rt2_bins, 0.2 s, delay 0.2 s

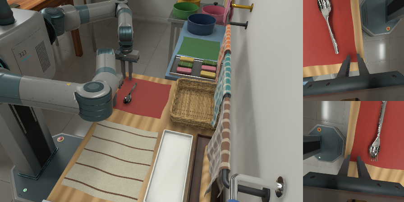R 401 89 838, 0 0 -100, 100 0 0, 26. L 410 315 837, -1 0 -100, -100 0 1, 25. Base. Camera 779 -694 1616, -16 73 -67, 97 24 3

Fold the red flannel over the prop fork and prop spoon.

0 128 127 127 128 128 128 204 128 128 127 128 128 128 205 128 128 128
